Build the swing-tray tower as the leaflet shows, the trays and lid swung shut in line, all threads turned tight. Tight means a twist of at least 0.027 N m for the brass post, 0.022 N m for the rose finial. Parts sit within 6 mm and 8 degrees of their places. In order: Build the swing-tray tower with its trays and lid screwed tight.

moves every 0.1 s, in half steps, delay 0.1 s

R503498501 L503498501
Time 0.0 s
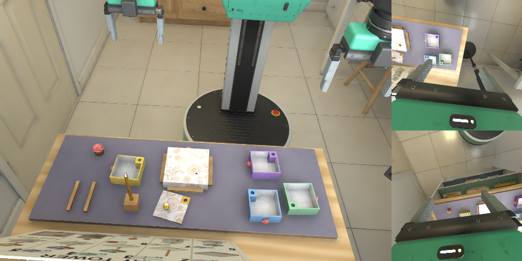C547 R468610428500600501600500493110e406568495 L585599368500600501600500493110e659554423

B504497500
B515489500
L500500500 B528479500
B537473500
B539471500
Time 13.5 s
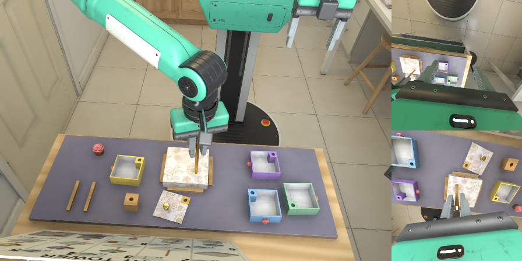C547 R508640360500600501408500462015e438562417 L571598407500600501600500493082e663548417

R499498503500378500500e497512499
R498498501501378502500
R501498502501376502500
R501498502500378500500
R501498502500378500500
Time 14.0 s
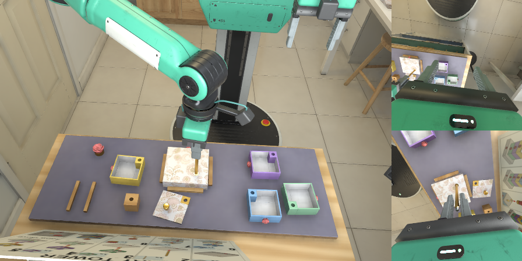C547 R508640360499600500493500400015e437566417 L571598407500600501600500493082e663548417

R499498503500376500500e499512498
R501498502501376502500
R501498502500378500500
R501498502500376500500
R499498503501376502500e503510497
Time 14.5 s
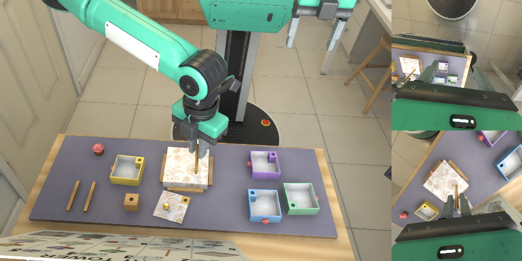C547 R508640360500600500591500459015e435570417 L571598407500600501600500493082e663548417

R499498503501378502500
R499498503501378502500
R499498503500386500496
R501498502500426500500
R501498502500472500497
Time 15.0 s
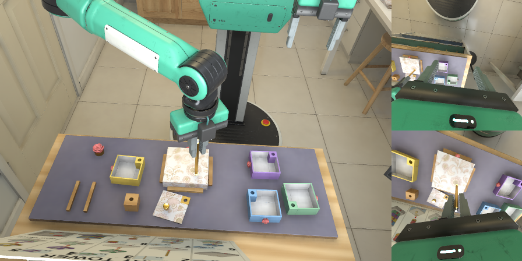C547 R508640360500600500585500552011e435572417 L571598407500600501600500493082e663548417

hold
R499498503500500500497
R499498503
R499498503500508500500e504494499
R501498502500550500500
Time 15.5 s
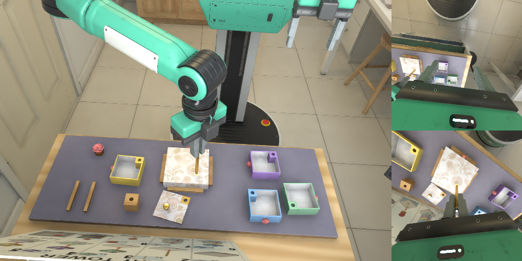C547 R508640360500600500578500563007e435572417 L571598407500600501600500493082e663548417

R501498502500596500500
R501498502500620500500
R499498503500624500500e506492498
R499498503500624500500
R499498503498624501500
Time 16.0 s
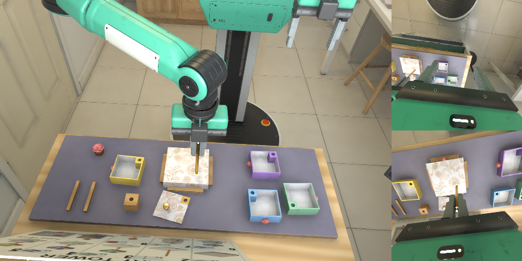C547 R508640360500600501599500489007e436570417 L571598407500600501600500493082e663548417

R499498503500624500500e508490497
R499498503499624498500
R501498502499624498500
R501498502500624500500e506486500
R499498503500626500500
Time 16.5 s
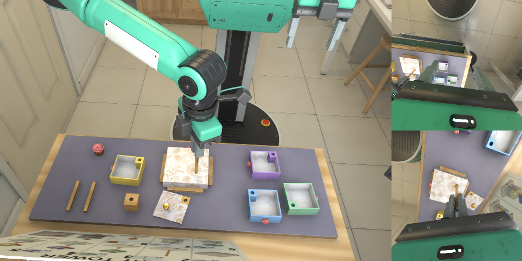C547 R508640360500600500534500406007e436568417 L571598407500600501600500493082e663548417

R499498503498626501500
R499498503497624499500
R499498503499624498500e506486500
R499500503499624498500
R501500502500624500500
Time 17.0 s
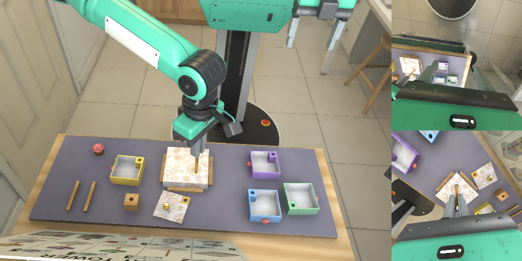C547 R508640360500600500430500429007e437564417 L571598407500600501600500493082e663548417

R501500502500626500500
R499498503500624500500e510484499
R499498503498624501500
R501498502498624501500
R501498502498624501500
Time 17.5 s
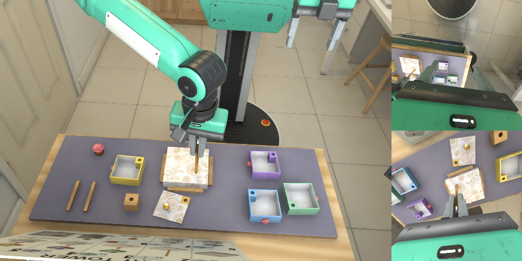C547 R508640360500600501405500532007e439559417 L571598407500600501600500493082e663548417

R499498503499624498500e513480500
R499498503499626498500
R499498503498624501500
R501498502498624501500
R501498502500616500500
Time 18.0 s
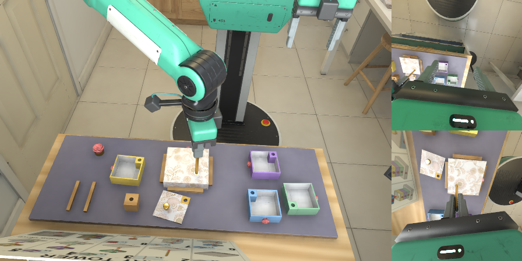C547 R508640360500600500488500599007e441554418 L571598407500600501600500493082e663548417

R500498500500576500500
hold
R499498503
hold
R499498503498500501508
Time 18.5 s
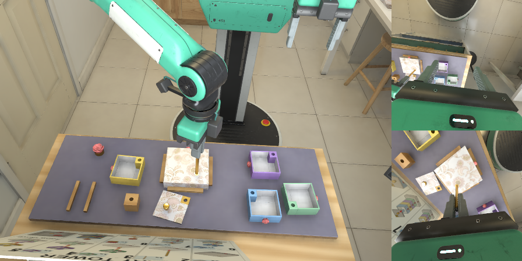C547 R508640360500600501542500591007e443551418 L571598407500600501600500493082e663548417

hold
hold
R499498503500500500500
R499498503500492500500
R500498500500454500500e501508497
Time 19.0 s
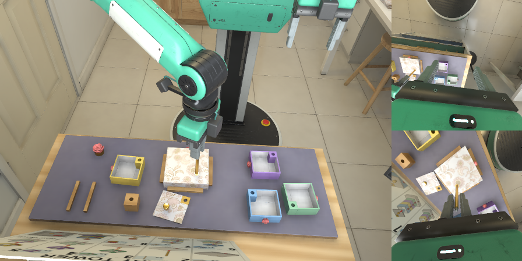C547 R508640360500600500543500591015e443551418 L571598407500600501600500493082e663548417

R501500502500412500500
R501498502500390500500
R499498503501384502500
R499498503501384502500
R499500503500384500500
